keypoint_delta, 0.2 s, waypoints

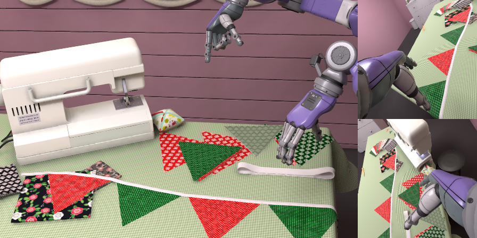R 74 720 1481, 7 60 -79, -74 56 36, 72, tips 15 -12 123, 15 106 124, 6 44 75, -10 40 66. L 226 799 1123, 0 100 0, 82 0 57, 96, tips 15 12 123, 21 -106 124, 4 -106 125, -13 -107 122. Camera 1001, -4 53 85, 100 7 0

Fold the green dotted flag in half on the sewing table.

R496508497447460475491484485t500500500i500500500m500499501r500500500 L500500500
